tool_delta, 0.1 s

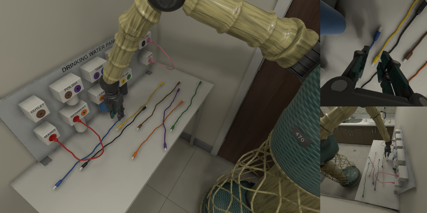R -198 783 680, 2 100 5, 95 0 -32, 29. Base. Camera 867, 3 72 69, 100 -4 0

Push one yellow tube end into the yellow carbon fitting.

R522495512499499514500 B500500500
